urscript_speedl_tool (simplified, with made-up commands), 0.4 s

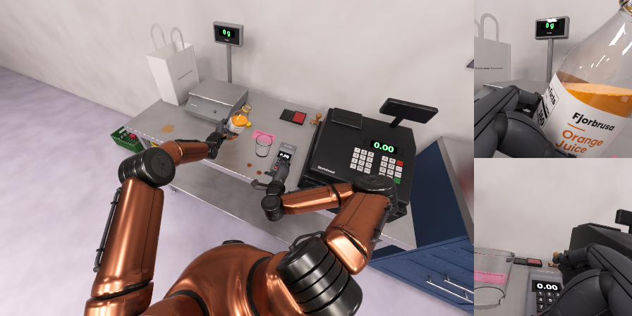R 163 601 443, -13 54 83, 70 -54 46, 81, tips 13 -10 103, 18 89 104, 3 90 105, -11 90 102. L -20 556 642, 72 46 52, 39 35 -85, 63, tips 12 1 106, 17 -75 107, 3 -74 105, -11 -75 102. Camera 678, 0 78 63, 100 0 0

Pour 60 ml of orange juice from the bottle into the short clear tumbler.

right: speedl(in_tool([0.000, 0.000, 0.000, 0.00, 0.00, 0.00]), a=5)
right: rq_move(0)
right: set_thumb([0.000, 0.000, 0.000])
right: set_index([0.000, 0.000, 0.000])
right: set_middle([0.000, 0.000, 0.000])
right: set_ring([0.000, 0.000, 0.000])
left: speedl(in_tool([-0.002, 0.003, -0.003, 0.33, -0.33, 0.31]), a=5)
left: rq_move(103)
left: set_thumb([0.000, 0.000, 0.000])
left: set_index([0.000, 0.000, 0.000])
left: set_middle([0.000, 0.000, 0.000])
left: set_ring([0.000, 0.000, 0.000])
